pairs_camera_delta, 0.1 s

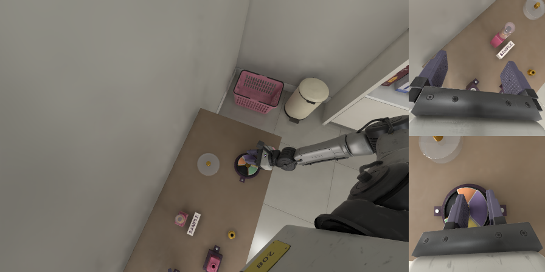R 210 98 904, -74 3 67, 27 -90 35, 33. L -153 442 596, -19 -43 88, 97 -24 9, 94. Base. Head -39 69. Camera 933, 0 -36 -93

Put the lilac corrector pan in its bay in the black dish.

R: position x=+1 y=+2 z=+6 rotation rx=+0.0 ry=+0.1 rz=+0.0 grip=-5 | L: position x=+0 y=+0 z=+0 | base forward=+0 left=+0 turn_left=+0.0 | head pan=+0.1 tilt=+0.0
